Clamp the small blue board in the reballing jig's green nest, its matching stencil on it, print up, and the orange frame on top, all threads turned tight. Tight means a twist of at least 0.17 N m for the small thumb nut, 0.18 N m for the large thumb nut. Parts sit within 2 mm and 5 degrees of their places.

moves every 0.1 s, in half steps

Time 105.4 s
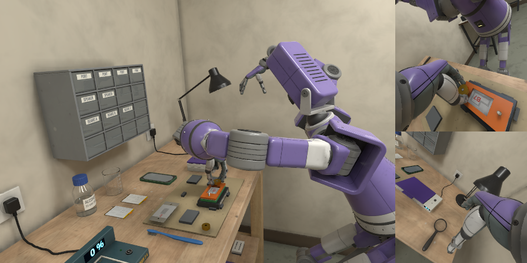C514 R575538595500600500404500530096t515488623i521606624m504606625r487607622e663523574 L513600469500600500417500445024t515473624i524433625m506434625r490460565e529546398

Lt504466486i498516494m499515493
L500498500500524500500t504467486i498517494m499515493r500500497
L502498500500566500500t505467486i498519494m500515494r500500497
L502498500500598500500e475502580
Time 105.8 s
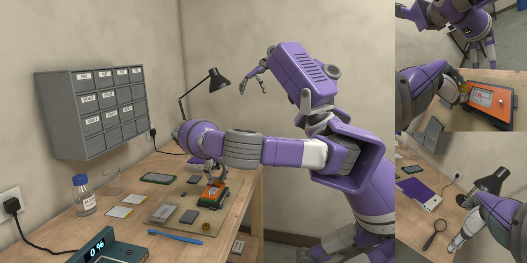C514 R575538595500600500404500530096t515488623i521606624m504606625r487607622e663523574 L513600469500600500407500463020t517470624i524434625m505436624r490460562e527547403

L502498500500612500500t502467486r500500497
L502500500500612500500t498468486e485500579
L500500498498612500500t493468486i496520493m500512495r500499497e495482575
L498498496498588500500t488469486e502474554
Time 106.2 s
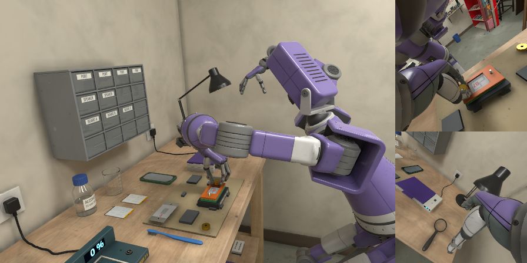C514 R576538595500600500404500530096t515488623i521606624m504606625r487607622e663523574 L514600469501600500413500549016t528466623i524435625m505437624r490459558e524546419

L498498500500544500500t486472487m500514494r500499498
L500498504t485474488i498516494m501516493r500499499
hold
L503498508500500502500t485475488i498513495m501518492r500499499
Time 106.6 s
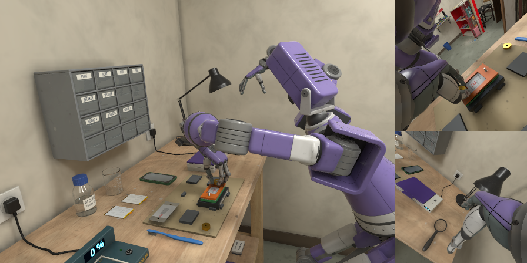C514 R575538594500600500404500530096t515488623i521606624m504606625r487607622e663523574 L513600468501600500419501559013t525465623i523439624m505435625r490458557e525545422

L503498508500498502500t495487496i499506498m500509497
L503498510500492502500t500499500i499500500m499500500r500501500
L503498510502482502500t500501500i500499500m499499500r500501501
L503498508502468502500i500499500m499499500
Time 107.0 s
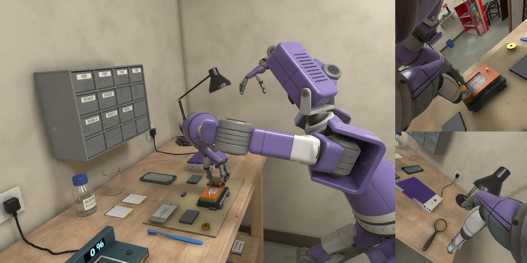C514 R575538595500600500404500530096t515488623i521606624m504606625r487607622e663523574 L513600469500600500414500551018t527467623i524435625m505433626r490459557e525545421

L502500506502446500500t498501499i500500499m500499499e502498476
L500500504500422500500t498502499i499499499m500498499
L500498502500404500500t493509501i499495500m500494500r500501503e510500437
L500500500500402500500t490510501i499493500m501495500r500501506
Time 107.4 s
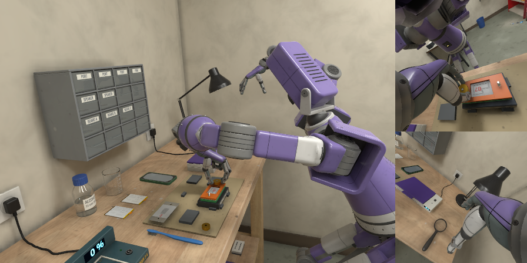C514 R575538595500600500404500530096t515488623i521606624m504606625r487607622e663523574 L514600469500600499400500504026t525472623i523432625m505430625r490459558e526545413

L500500500500402500500t489510501i500493500m501498500
L500500500502402500500t494504500i500498500m501500500r500500505
L500498500502424500500t498500500r500500504
L500498498502460500500
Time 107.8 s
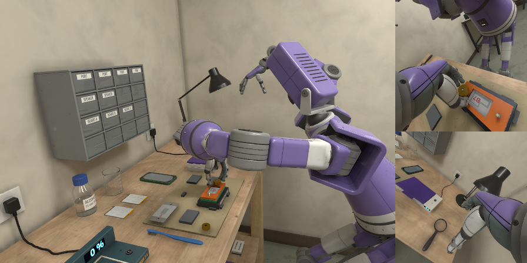C514 R576538595500600500404500530096t515488623i521606624m504606625r487607622e663523574 L514600469500600500421500438037t515479624i523427625m506428625r490460565e530546397

L500500500
hold
hold
L500500500500500500500t500499500i501501500m500502500
Lt500493500i501507500m500508500
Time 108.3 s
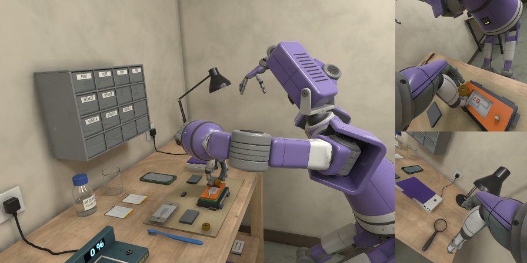C514 R575538595500600500404500530096t515488623i521606624m504606625r487607622e663523574 L514600469500600500422500437036t515479624i523427625m506428625r490460566e530546395

Lt500490500i500510500m500511500
Lt500490500i500510500m500505500
Lt500503500i500501500m501500500
Lt501489497i499504499m500506498r500500499
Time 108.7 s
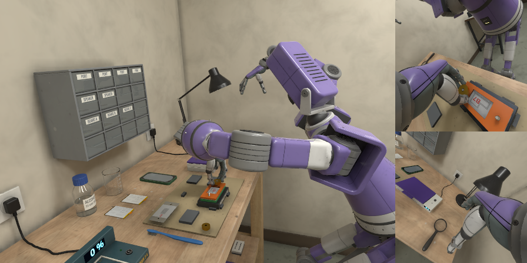C514 R576538595500600500404500530096t515488623i521606624m504606625r487607622e663523574 L514600469500600500422500437025t515475624i524434625m506435626r490460566e530546396

Lt502475491i498510496m500513494r500500497
Lt504464485i497516494m499517492
L500500500500508500500t504466486r500500497
L500500500500546500500t504466486i498517494m499516493r500500497
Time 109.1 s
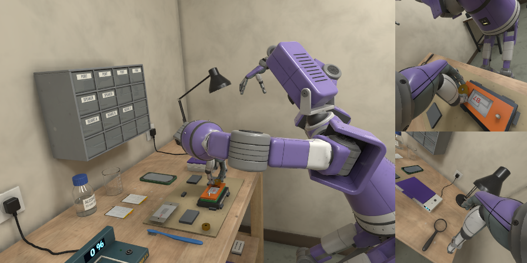C514 R575538595500600500404500530096t515488623i521606624m504606625r487607622e663523574 L513600469500600500418500442021t515471623i523434625m506437625r490460562e530546396

L500500500500586500500e475504570
L502500498498606500500i498518494r500500497
L502500494498610500500e480500586
L502498494500612500500t497468486i497520493m500512494r500499497
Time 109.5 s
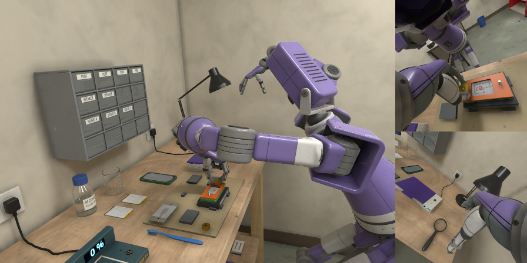C514 R576538595500600500404500530096t515488623i521606624m504606625r487607622e663523574 L514600470500600501401500514018t525470623i524433625m505440624r490460559e525547412

L500500494498606500500t493469486e495488567
L497498492498568500500t489470487i497521493r500499498
Lt487470487i497522492m501509495r500499498
L497498490
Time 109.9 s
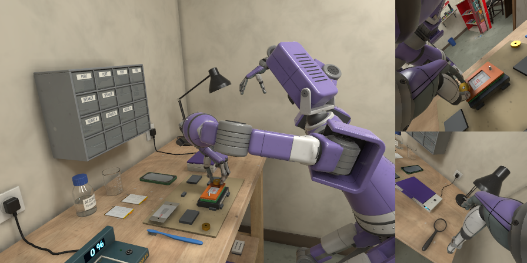C514 R576538595500600500404500530096t515488623i521606624m504606625r487607622e663523574 L514600471501600501414500551017t523469623i525432626m504443623r490458556e524546421

hold
Lt496478492i497518495m501506497r500499500
L497498490498496502500t497492498i499506499m501502499r500500501
L497498490498488502500t500501500i500499500m500499500
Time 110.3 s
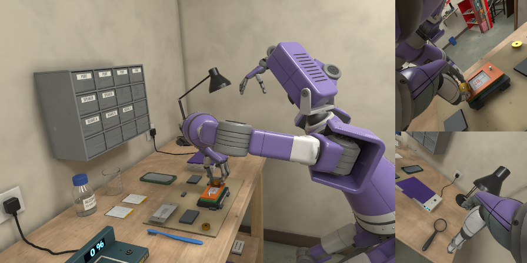C514 R576538595500600500404500530096t515488623i521606624m504606625r487607622e663523574 L514600471500600501412500548018t523470624i525431626m504442624r490458556e524546421

L497498490498480500500t500501500i500499500m500498500r500501500
L495498490498478500500t500501500i500498500m500498500e503496486
L497500490500478500500t500501500i500498500m500497500e503492486
L497500492500480500500t499505500i499495500m500492500r500500501e501500486
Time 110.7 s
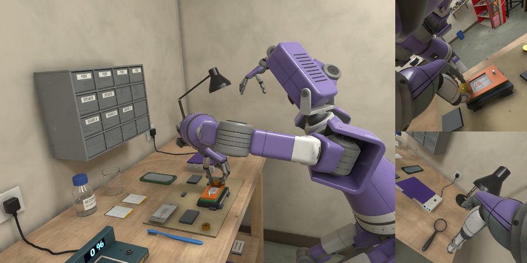C514 R575538595500600500404500530096t515488623i521606624m504606625r487607622e663523574 L514600470500600500406500534024t523473624i525429626m503438624r490458556e525545419

L497500492498484500500t495509500i499494499m501486500r500501505e501502488
L498500496500486500500t493508500i499497499m502486500r500502506
L500500500500488500500t494504500i499501500m503492501r500501506
L500500502500490500500m502499501r500500505
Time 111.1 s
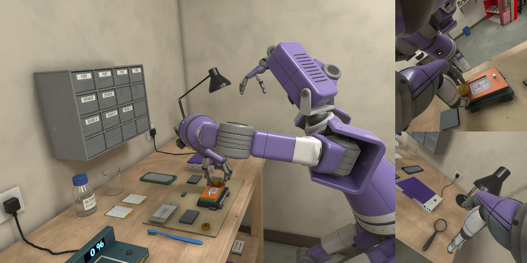C514 R575538595500600500404500530096t515488623i521606624m504606625r487607622e663523574 L514600469500600500403500525041t516481624i524425625m506424625r490460563e525546417

L500500500500494500500
Lr500500502
Lr500500501
hold
L500498500
L500492500
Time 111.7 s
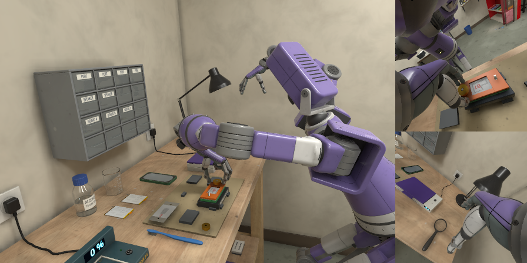C514 R575538595500600500404500530096t515488623i521606624m504606625r487607622e663523574 L514600469500600500403500523039t515481624i524426626m506426625r490460566e525546416

L500482500500498500500
L498466494500492500500
L495456480500484500500t500499500m500501500
L488466449500478500500t500496500i500503500m500502500e516482447
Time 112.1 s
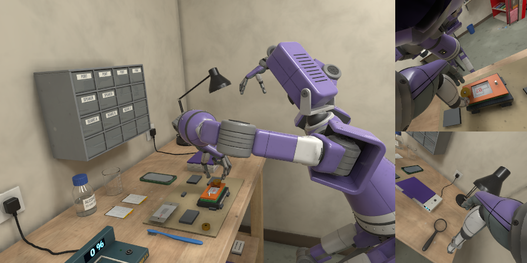C514 R575538595500600500404500530096t515488623i521606624m504606625r487607622e663523574 L513593468500600500401500517039t515481624i524426626m506426625r490460566e526544414

L480486417500474500500t500499501i500501500m500501501e519492427
L477498401500472500500t500496500i500503500m500502500e522504416
L475502397500472500500t499501500i500499500m500499500e526512416
L475500397500472500500e529510424
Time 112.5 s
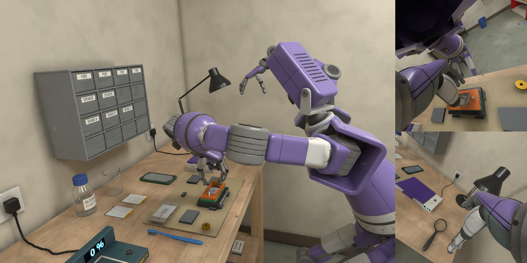C514 R575538595500600500404500530096t515488623i521606624m504606625r487607622e663523574 L508591448500600501400500497034t515477624i524429626m506428625r490460566e531544397

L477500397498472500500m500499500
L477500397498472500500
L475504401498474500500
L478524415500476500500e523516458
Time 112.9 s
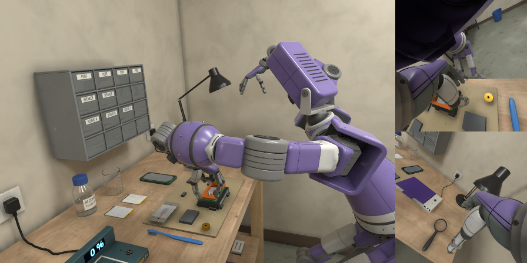C514 R576538595500600500404500530096t515488623i521606624m504606625r487607622e663523574 L504591429500600500402500478037t515479624i524427626m506427625r490460566e537547383

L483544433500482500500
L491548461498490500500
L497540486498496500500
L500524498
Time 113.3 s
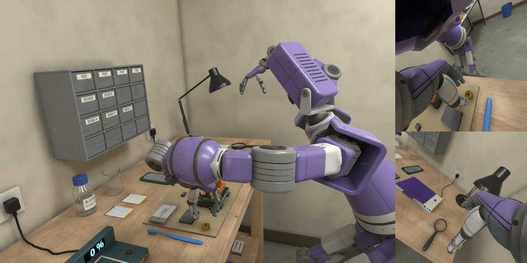C514 R575538595500600500404500530096t515488623i521606624m504606625r487607622e663523574 L501601417500600500405500467037t515479624i524427626m506427625r490460566e539551379

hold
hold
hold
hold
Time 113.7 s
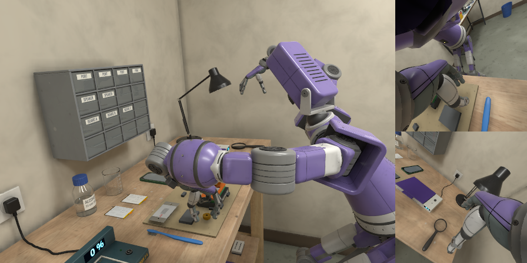C514 R575538595500600500404500530096t515488623i521606624m504606625r487607622e663523574 L501602417500600500405500467037t515479624i524427626m506427625r490460566e539552378

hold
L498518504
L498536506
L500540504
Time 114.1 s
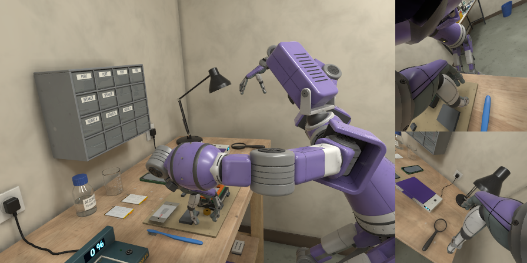C514 R576538595500600500404500530096t515488623i521606624m504606625r487607622e663523574 L501606417500600500405500467037t515479624i524427626m506427625r490460566e539553379

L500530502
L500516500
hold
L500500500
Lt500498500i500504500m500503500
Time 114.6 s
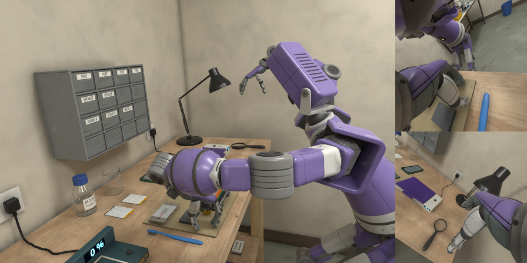C514 R575538595500600500404500530096t515488623i521606624m504606625r487607622e663523574 L501610417500600500405500467037t515479624i524427626m506427625r490460566e538555379

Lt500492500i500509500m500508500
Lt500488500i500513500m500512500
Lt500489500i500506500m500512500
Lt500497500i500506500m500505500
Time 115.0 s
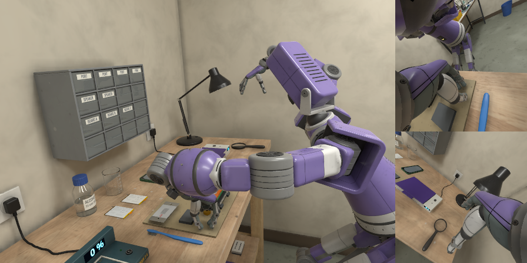C514 R575538595500600500404500530096t515488623i521606624m504606625r487607622e663523574 L501610417500600500405500467014t515468624i524438626m506440626r490460566e538555379

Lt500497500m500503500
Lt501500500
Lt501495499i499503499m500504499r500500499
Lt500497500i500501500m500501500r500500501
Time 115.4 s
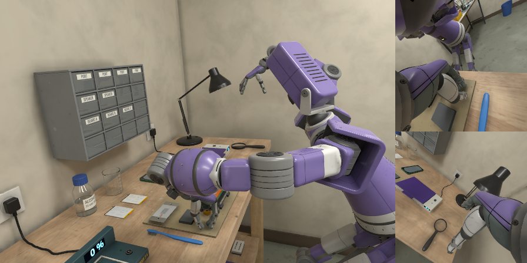C514 R575538595500600500404500530096t515488623i521606624m504606625r487607622e663523574 L501610417500600500405500467010t515467624i524442626m506442625r490460566e538555379

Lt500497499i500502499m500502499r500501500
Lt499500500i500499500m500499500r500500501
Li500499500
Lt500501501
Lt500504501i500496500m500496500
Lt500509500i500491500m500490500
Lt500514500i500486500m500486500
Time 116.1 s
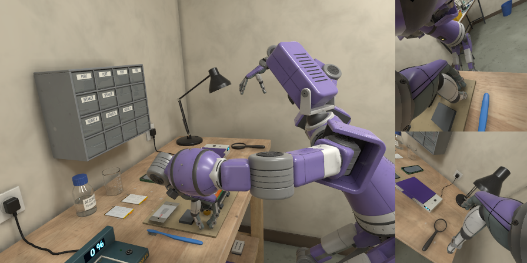C514 R575538595500600500404500530096t515488623i521606624m504606625r487607622e663523574 L501610417500600500405500467015t515468624i523438625m506438625r490460566e538555379

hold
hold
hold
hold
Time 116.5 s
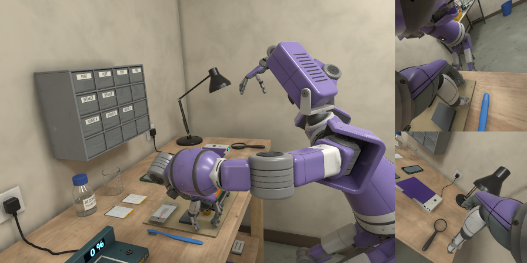C514 R575538595500600500404500530096t515488623i521606624m504606625r487607622e663523574 L501610417500600500405500467037t515479624i524427625m506427625r490460566e538555379

hold
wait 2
L500480500
L500460500e502482502
L500458500e504478502
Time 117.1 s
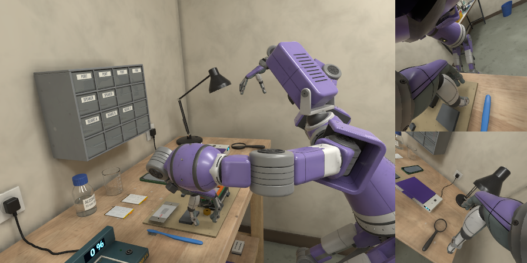C514 R575538595500600500404500530096t515488623i521606624m504606625r487607622e663523574 L501604417500600500405500467037t515479624i524427625m506427625r490460566e539553379

L500468500
L500482500
L500492500
hold
